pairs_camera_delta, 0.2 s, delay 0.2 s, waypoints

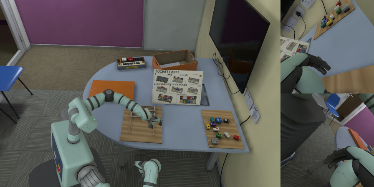R -7 477 1374, -2 73 68, -62 -54 57, 53, tips 13 6 105, 20 72 105, 5 72 106. L 118 242 1671, -3 71 70, -88 32 -36, 57, tips 13 -4 104, 20 -74 105, 5 -74 106. Base. Camera 1419, 2 -73 -68

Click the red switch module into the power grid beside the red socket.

R: position x=+2 y=+1 z=+1 rotation rx=+0.2 ry=-0.1 rz=+0.2 grip=+1 thumb thumb_x=+0 thumb_y=+0 thumb_z=+0 index index_x=+0 index_y=+0 index_z=+0 middle middle_x=+1 middle_y=+0 middle_z=+0 | L: position x=+2 y=+1 z=+1 rotation rx=-0.3 ry=+0.0 rz=+0.0 grip=+1 thumb thumb_x=+0 thumb_y=+1 thumb_z=+0 index index_x=+0 index_y=+0 index_z=+0 middle middle_x=+0 middle_y=+0 middle_z=+0 | base forward=+34 left=-22 turn_left=+0.7
